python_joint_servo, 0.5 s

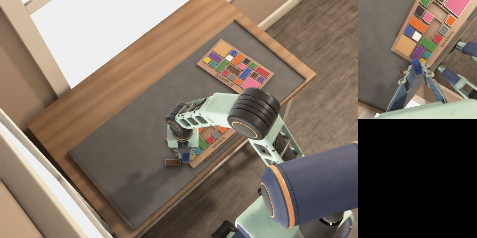R joints -27 20 -10 127 7 33 53, 387 112 68, 0 0 -100, -67 -74 0, 23. Torso joints 324. Base. Camera -90 438 1547, 36 -24 -90, -66 -75 -7
arm.servo_j([-0.463, 0.357, -0.180, 2.221, 0.122, 0.571, 0.924])
arm.gripper.move(0.023)
torso.move(0.324)
base.move(0.000, 0.000, 0.000)

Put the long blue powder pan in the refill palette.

arm.servo_j([-0.183, 0.360, -0.122, 2.210, 0.080, 0.578, 0.377])
arm.gripper.move(0.018)
